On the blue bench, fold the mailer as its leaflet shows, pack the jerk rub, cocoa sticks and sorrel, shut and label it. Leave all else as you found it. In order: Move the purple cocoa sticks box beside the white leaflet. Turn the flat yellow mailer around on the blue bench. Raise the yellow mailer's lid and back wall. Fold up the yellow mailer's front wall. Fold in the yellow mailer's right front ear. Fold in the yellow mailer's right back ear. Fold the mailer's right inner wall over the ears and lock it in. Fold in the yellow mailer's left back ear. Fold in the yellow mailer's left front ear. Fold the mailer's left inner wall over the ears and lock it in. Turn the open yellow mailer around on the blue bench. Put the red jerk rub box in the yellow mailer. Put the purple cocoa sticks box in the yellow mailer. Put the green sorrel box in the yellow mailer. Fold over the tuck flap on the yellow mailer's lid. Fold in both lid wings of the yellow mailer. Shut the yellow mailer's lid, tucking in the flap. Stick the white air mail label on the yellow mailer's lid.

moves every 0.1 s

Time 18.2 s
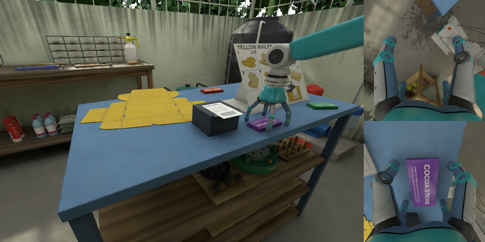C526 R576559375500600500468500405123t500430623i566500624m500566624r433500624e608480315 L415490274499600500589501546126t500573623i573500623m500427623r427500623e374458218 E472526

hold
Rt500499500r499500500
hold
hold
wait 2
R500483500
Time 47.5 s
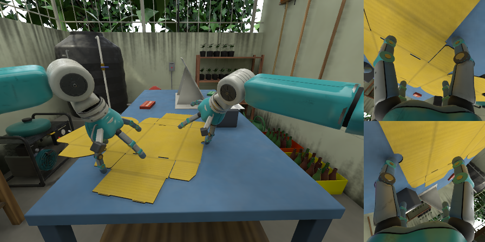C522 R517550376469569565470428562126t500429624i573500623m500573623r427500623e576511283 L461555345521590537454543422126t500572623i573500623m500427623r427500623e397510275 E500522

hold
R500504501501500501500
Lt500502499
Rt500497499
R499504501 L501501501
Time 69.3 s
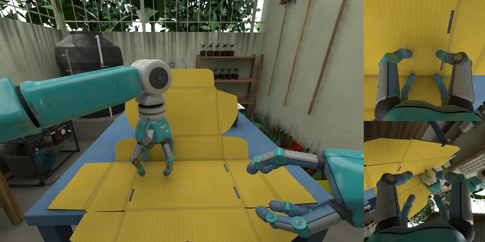C522 R533543293427551545447416509063t500462623i538500623m500538623r461500623e615540215 L486560332500600499432499427064t500539623i539500623m500461623r461500623e433512282 E500522

R466513469498506501500 L500511499
R472517480497507497500 L499508498
R478522493495507495500
R481525500494508493500 Lm500498501
R484523505494507493500
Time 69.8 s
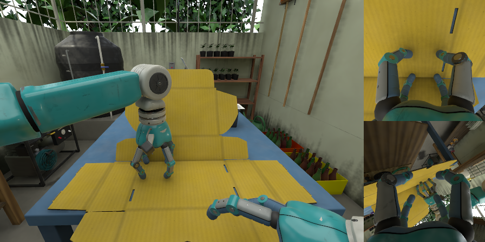C522 R518553282435556550446419521063t500462623i538500623m500538623r461500623e596549205 L486562332500600501432501427063t500539623i539500623m500462622r461500622e433513282 E500522

R487519509495506494500 Lr501500501
R492512514497504496500
R496504519498502498500
R499500517 Lm500497501
R500499510500500500500 Lr501500501
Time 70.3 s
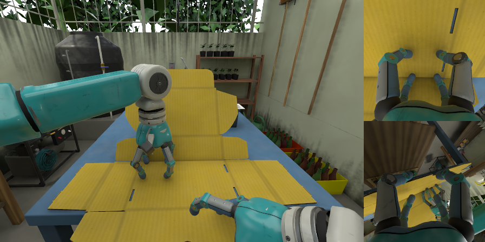C522 R513560289443564551442425530063t500462623i538500623m500538623r461500623e587552211 L486562332500600501432501427063t500539623i539500623m500462623r461500623e433513282 E500522

Lm500497502
R500498501
hold
R500494503 Lm500496502r501500501
R500487506500501500500
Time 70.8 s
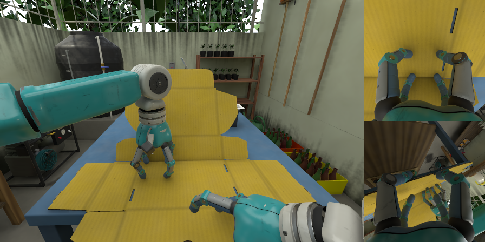C522 R513560290443564551442424530064t500460623i538500623m500538623r461500623e587552212 L486562332500600501432501427063t500539623i539500623m500462623r461500623e433513282 E500522

R500481509
R499479511 Lr501500501
R499477512501500500500t500504500e491500518 Li500500501m500496501
R498477512t500505500
R498478514t500506500
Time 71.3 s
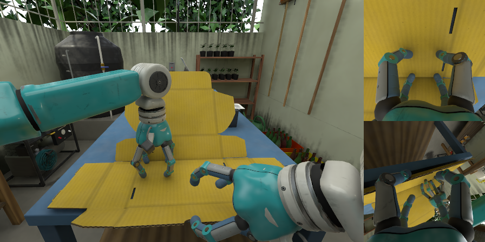C522 R513551294444564552442425531067t500458623i538500623m500538623r461500623e583552220 L486561332501600501432501426064t500538623i538500622m500461624r461500624e433513282 E500522

R499481518t500507500
R499484520 Lm500497500
R498488522t500509499 Li501500502r502500500
R498492524t500510499
R498496525
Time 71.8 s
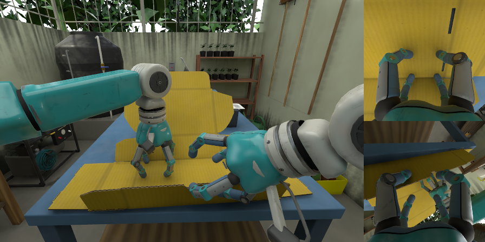C522 R513543305444565552442425531067t500458624i538500623m500538623r461500623e581550232 L486562333500600501432501426066t500538623i538500623m500459624r460500624e433513282 E500522

R498500525t500510498 Lr502500499
R499504524 Li502500501m500501500
R499508522 L498508497r503500499
R499513520 Li503500501m500502500r502500500
R499512516t500503500 Li504500501m500503500
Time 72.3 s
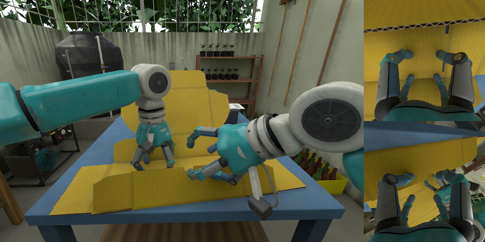C522 R512547316444564552442425531058t500466622i538500623m500538623r461500623e581548238 L486562333501600501432501426067t500539623i537500623m500458623r462500623e433513282 E500522

Rt500500501
Rt500498501 Lm500504500
Rt500497501 Li505500501m500505500
Rt500496501 Lr500500501
R500496497t500495501 Lm500506500
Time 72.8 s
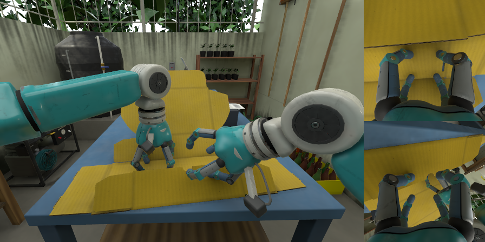C522 R512548317444564552442424531058t500467622i538500623m500538623r461500623e581547239 L486562333501600501432501427067t500539623i537500623m500458623r462500623e433513282 E500522

R500489487t500494501 Li506500501
R501486478t500494501e498504489 Lm500507500
R501489473t500494501
R501494469500500500500 Li507500501m500508500r499500501
R501498465
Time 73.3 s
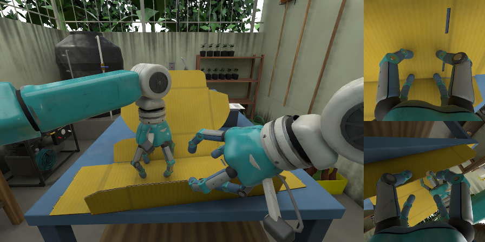C522 R513543304444564552442424531066t500459624i538500623m500538623r461500623e581550232 L486562333501600501432501427066t500539623i537500623m500459623r462500623e433513282 E500522

R501500471t500501500 Lm500508500
R500500485 Li507500501
Rt500502499 Li507500501m500507500
Li508500501r498500501
Rt500501500
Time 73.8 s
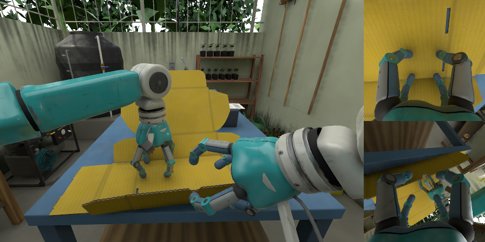C522 R513543298444564552442425531064t500461623i538500623m500538623r461500623e582551226 L486562333501600501432501427064t500539623i538500623m500461623r462500623e433513282 E500522

R512501503499495503500
R533505506498487508500 Li507500500r497500500
R549507507498482512500e556487492
R553506508497480513500e552483493
R546505510492485513500e538484502 Li504500501
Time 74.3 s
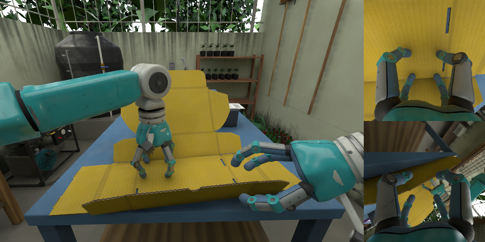C522 R533546301423555532449416520064t500461623i538500623m500538623r461500623e602546224 L486562333501600501432502427063t500539623i542500623m500462623r462500623e433513282 E500522

R534507512484493511500 Lm500505500r497500501
R524509513476500509500 Li502500501m500504500
R517510515471504507500 Li501500501r497500501
R515512516469507506500
R514513516468507506500 Li500500501m500503500
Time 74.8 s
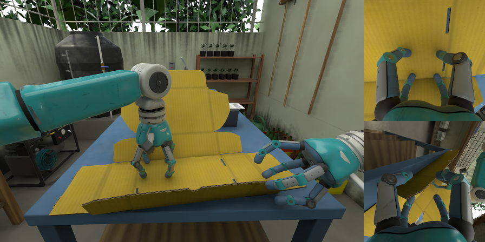C522 R545552308415551510464429560064t500461623i538500623m500538623r461500623e608541233 L486562333501600501432501427063t500539623i542500623m500463623r462500623e433513282 E500522

R511509512475505504500
R505503506488503502500 Li499500501r497500501
Lm500502500
Li498500501
Lm500501500r497500501
Li498500500
Li497500500m500500501
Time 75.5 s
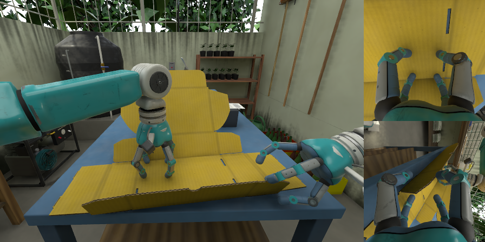C522 R547553310413550504469439573064t500461623i538500623m500538623r461500623e607539238 L486562332501600501432501427062t500539623i541500623m500464623r461500623e433513282 E500522

R499500499 Lm500499500
Li496500501m500499501
Lm500498501r498500502
hold
Li496500500m500497500
R500498502 Li495500500m500497500
R500496512 Lm500497500
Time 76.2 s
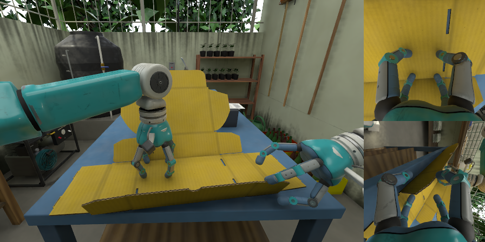C522 R546553310413550504469439573064t500461623i538500623m500538623r461500623e607539238 L486561332500600501432501427063t500539623i540500624m500462623r460500623e433513282 E500522

R499494523 Lm500497501r499500501
R495492527 Lm500499500
R491491526
R486491523 Li495500499
R481492520
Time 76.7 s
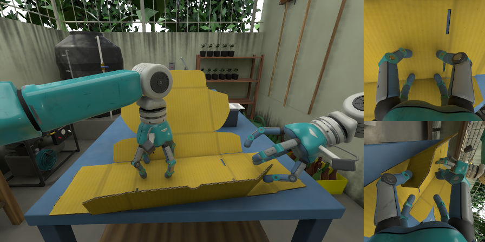C522 R543550323413550504469439573065t500460624i538500623m500538623r461500623e603535251 L486562332500600501432501427064t500539623i540500623m500461623r460500623e433513282 E500522

R476493514t500502499 Lr500500501
R473493509 Li497500500
R472494501t500503499
R472495495 Li499500500
R474498489t500502500 Li500500501m500500501r500500501
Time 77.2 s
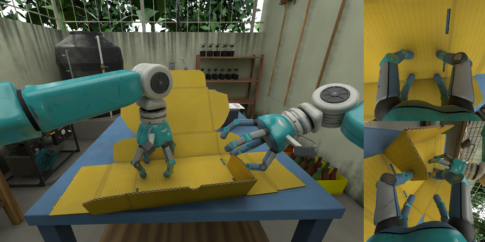C522 R529547326413550504468439573063t500462623i538500623m500538623r461500623e596535256 L486562332500600501432501427065t500539623i536500623m500461623r460500623e433513282 E500522

R477500486
R486500490 Li501500501r501500500
hold
Rt500499501 Li502500500
Li503500500
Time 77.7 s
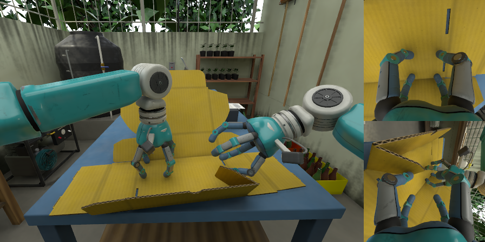C522 R523547322413550504469439573062t500463623i538500623m500538623r461500623e594537254 L486562332500600501432501427065t500539623i536500623m500461623r460500623e433513282 E500522

hold
Rt500498500 Li504500501m500501501
R500500500
R500500501t500498500 Li504500501r502500501
hold
R500499500t500498500 Li505500501
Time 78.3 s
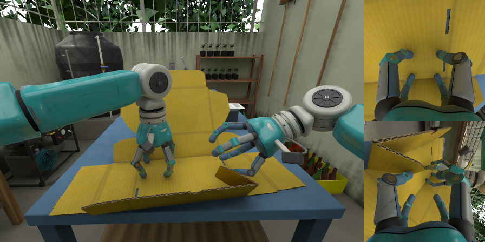C522 R523547322413550504469439573063t500462623i538500623m500538623r461500623e594537254 L486562332501600501432501427065t500539623i537500623m500461623r460500623e433513282 E500522

hold
Li505500501
hold
R508499505 Li506500501
R523499513
